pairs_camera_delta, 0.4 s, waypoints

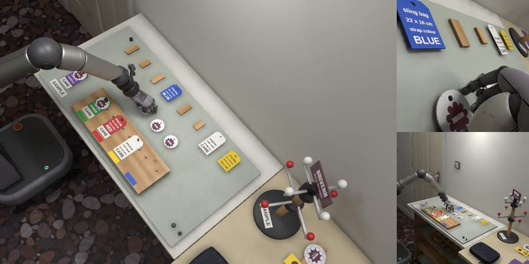R -205 -97 1450, -9 42 90, 91 41 -10, 42, tips 12 1 104, 12 77 105, 6 36 62, -8 34 55. Base. Camera 1314, 11 -41 -90

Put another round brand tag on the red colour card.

position x=+0 y=+0 z=+0 grip=-9 thumb thumb_x=+0 thumb_y=+7 thumb_z=+0 index index_x=+0 index_y=-8 index_z=+0 middle middle_x=+0 middle_y=+0 middle_z=+0 ring ring_x=+0 ring_y=+0 ring_z=+0 | base forward=+0 left=+0 turn_left=+0.0
